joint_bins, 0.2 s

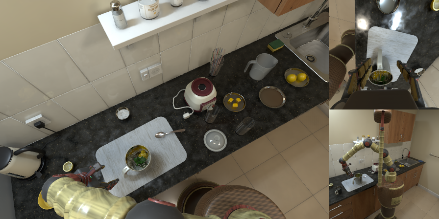R joints -64 30 19 83 -18 57 -45, 367 513 218, 17 -24 -95, 86 51 3, 82. Torso joints 404. Base. Camera 226 237 1062, 42 -5 -90, -23 -97 -5

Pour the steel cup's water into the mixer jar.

111 151 121 104 116 150 134 209 128 128 128 128
